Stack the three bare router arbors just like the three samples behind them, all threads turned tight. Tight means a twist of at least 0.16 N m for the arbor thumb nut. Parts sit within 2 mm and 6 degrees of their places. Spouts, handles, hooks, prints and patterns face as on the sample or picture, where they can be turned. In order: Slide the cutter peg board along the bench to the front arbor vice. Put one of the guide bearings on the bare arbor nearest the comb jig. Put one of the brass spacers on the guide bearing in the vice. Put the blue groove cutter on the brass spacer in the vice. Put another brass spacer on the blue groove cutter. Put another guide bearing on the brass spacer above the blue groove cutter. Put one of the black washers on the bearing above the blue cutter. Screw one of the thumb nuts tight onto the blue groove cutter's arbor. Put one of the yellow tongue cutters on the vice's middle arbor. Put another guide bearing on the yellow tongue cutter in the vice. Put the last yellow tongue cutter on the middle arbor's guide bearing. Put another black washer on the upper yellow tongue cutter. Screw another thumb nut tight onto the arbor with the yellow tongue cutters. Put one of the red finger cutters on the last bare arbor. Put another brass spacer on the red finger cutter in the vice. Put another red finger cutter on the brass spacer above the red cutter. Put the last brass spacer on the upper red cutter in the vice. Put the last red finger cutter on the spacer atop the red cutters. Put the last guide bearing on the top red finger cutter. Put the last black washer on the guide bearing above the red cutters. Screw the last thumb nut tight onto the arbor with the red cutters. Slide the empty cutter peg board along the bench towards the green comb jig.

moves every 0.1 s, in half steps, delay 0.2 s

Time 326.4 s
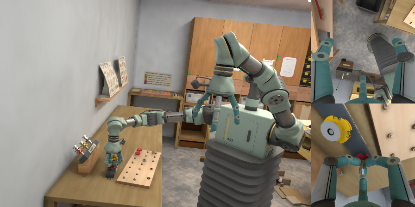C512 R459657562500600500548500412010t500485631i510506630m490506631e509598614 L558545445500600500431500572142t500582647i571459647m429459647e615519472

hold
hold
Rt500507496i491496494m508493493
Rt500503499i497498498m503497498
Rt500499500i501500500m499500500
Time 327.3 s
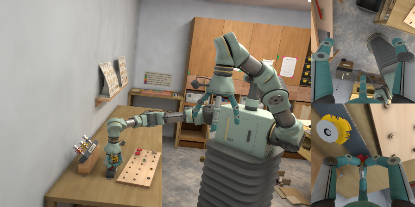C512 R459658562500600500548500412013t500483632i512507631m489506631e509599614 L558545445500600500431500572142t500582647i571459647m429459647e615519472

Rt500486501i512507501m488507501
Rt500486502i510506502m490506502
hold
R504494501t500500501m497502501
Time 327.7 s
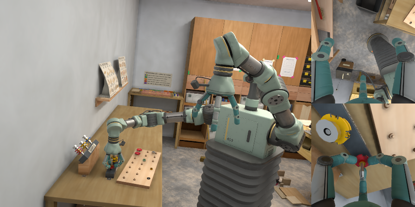C512 R459658562500600500548500412041t500469632i523513632m477513632e509599614 L558545445500600500431500572142t500582647i571459647m429459647e615519472

R504474501t500504499
R504450501t500504499
R503424500
R504412504
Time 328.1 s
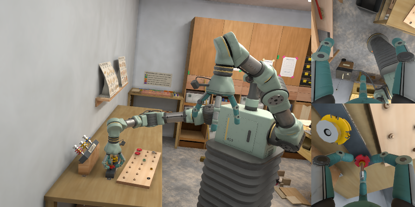C512 R459656562500600500548500412044t500469633i525514633m474515633e508597614 L558545445500600500431500572142t500582647i571459647m429459647e615519472

R514420520500494500500
R525440547500488500500
R542462580500482500500
R553480606501478499500
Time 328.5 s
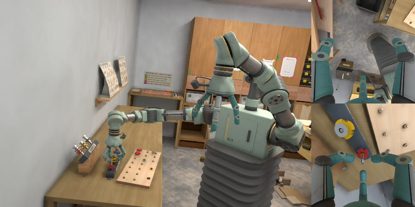C512 R460645564499600500549500413044t500470633i525514633m474515633e508591618 L558545445500600500431500572142t500582647i571459647m429459647e615519472

R563490622501476499500
R567494629500474500500
R569498630500472500500
R569502630500472500500
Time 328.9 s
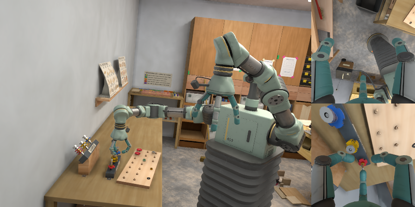C512 R467642579500600500559500419044t500470633i525514633m474515633e515587636 L558545445500600500431500572142t500582647i571459647m429459647e615519472

R569506630501472499500
R569510630501472499500
R567518629501472499500
R566528625499474499500
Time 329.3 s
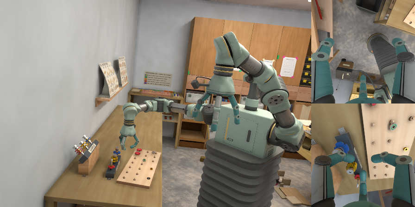C512 R478643600499600500570501429044t500470633i525514633m474515633e527578655 L558545445500600500431500572142t500582647i571459647m429459647e615519472

R561544618499474499500
R556558606499476499500
R541566577500480500500
R528564549500484500500
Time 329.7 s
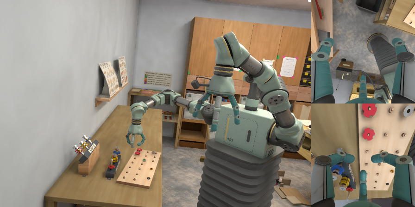C512 R488648619500600500580500440044t500470633i525514633m474515633e538566665 L558545445500600500431500572142t500582647i571459647m429459647e615519472

R516544525
hold
hold
hold
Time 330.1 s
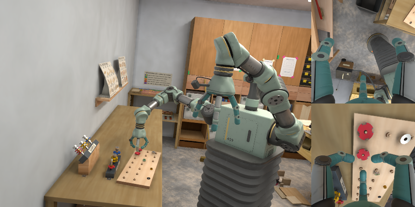C512 R492658627500600500585500447044t500470633i525514633m474515633e540565667 L558545445500600500431500572142t500582647i571459647m429459647e615519472

R503498500
hold
R503500500
R503510500
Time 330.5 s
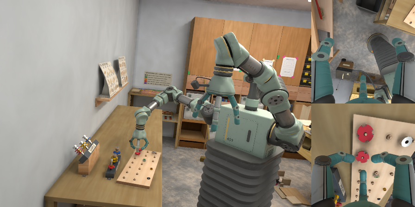C512 R492658627500600500585500447044t500470633i525514633m474515633e540565667 L558545445500600500431500572142t500582647i571459647m429459647e615519472

R501524501
R501532501
R501534501
R501528499
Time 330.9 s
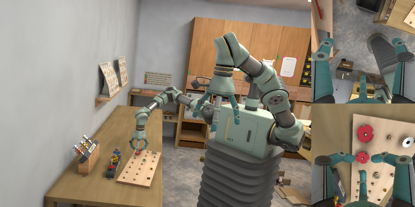C512 R492662627500600500585500447044t500470633i525514633m474515633e539566666 L558545445500600500431500572142t500582647i571459647m429459647e615519472

R503520500
R503510500
hold
hold
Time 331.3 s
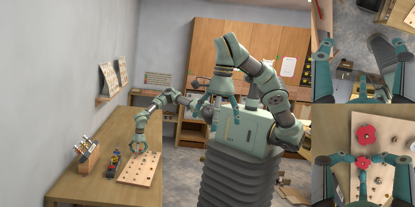C512 R492666627500600500585500447044t500470633i525514633m474515633e538568665 L558545445500600500431500572142t500582647i571459647m429459647e615519472

R503498500
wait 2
Rt500503500i496498500m505497500
hold
Rt500505500i496498500
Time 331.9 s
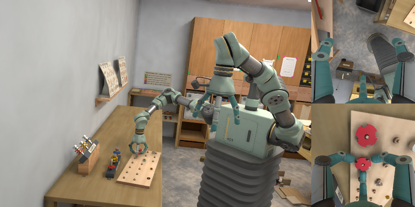C512 R492666627500600500585500447041t500471632i524514633m476514633e538568665 L558545445500600500431500572142t500582647i571459647m429459647e615519472

Rt500505500i496497500m505497500
Ri496497500m505497500
Rt500501499i496498498m504498498
Rt500507495i488494492m511494492
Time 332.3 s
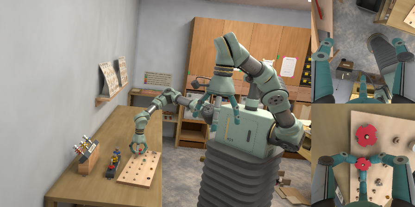C512 R492666627500600500585500447033t500475633i521512633m479512634e538568665 L558545445500600500431500572142t500582647i571459647m429459647e615519472

Rt500512492i482490486m518490486
R503492500t500514491i480489485m519489485
R503480500t500513493i481490487m519489487
R503456497i482490488
R501426496500504500500
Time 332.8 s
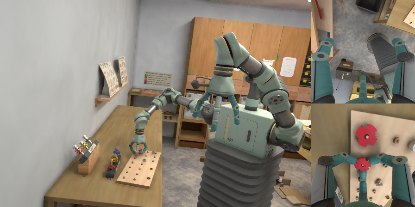C512 R492666627500600500585500447030t500476631i520511631m480511631e538568665 L558545445500600500431500572142t500582647i571459647m429459647e615519472

R493406478500506500500m518490488
R480396453500510500500
R466404424500512500500
R453420397500514500500
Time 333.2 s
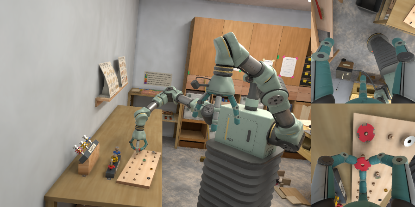C512 R490654625500600500583500445030t500476632i520511631m480511631e540565666 L558545445500600500431500572142t500582647i571459647m429459647e615519472

R443440380500514500500
R438458371500514500500
R438472368500514500500
R438482365500516500500e414596386
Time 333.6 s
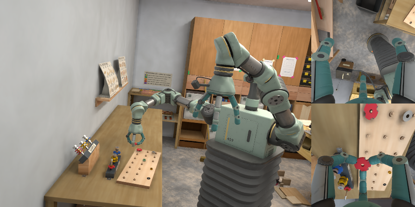C512 R483644610500600500580500440030t500476632i520511631m480511631e530574659 L558545445500600500431500572142t500582647i571459647m429459647e615519472

R439488363500516500500
R438492362499516501500
R438492362500514503500
R438494365501514501500
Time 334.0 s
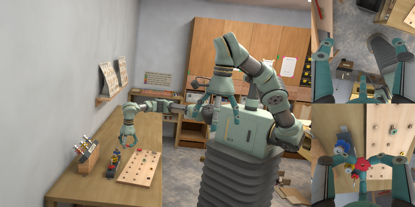C512 R471641587501600500574499433030t500476631i520511631m480511631e517587641 L558545445500600500431500572142t500582647i571459647m429459647e615519472

R446498377501512501500
R456500399501510501500
R470502431
R485502463
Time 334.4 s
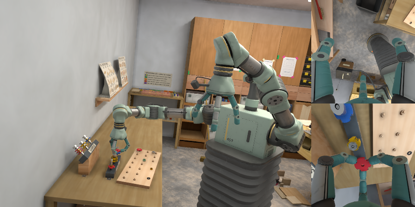C512 R461642568501600500569500428030t500476631i520511631m480511631e509591620 L558545445500600500431500572142t500582647i571459647m429459647e615519472

R495500485499502501500
hold
R503496500
hold
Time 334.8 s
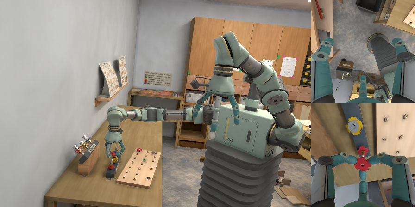C512 R459642563500600500568500427030t500476632i520511631m480511631e507592614 L558545445500600500431500572142t500582647i571459647m429459647e615519472

hold
R504498498
R503504500
R504508501t500513492i483490489
